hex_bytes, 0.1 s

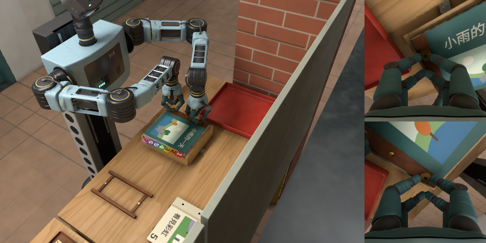R -83 958 1040, 0 100 1, -100 0 -4, 14, tips 19 -15 130, 19 15 130, -19 5 127, -19 -5 127. L 23 958 961, 0 100 0, -86 0 -51, 13, tips 17 16 130, 19 -14 130, -19 -5 127, -19 5 127. Base. Camera 1048, -3 71 70, 100 5 0

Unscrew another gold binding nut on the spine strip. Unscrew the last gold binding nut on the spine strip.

8068337FF7FF7FC520FF78008008008008008008008008008008008008008387FE7FA7FC521FFF800800800800800800800800800800800800800800800
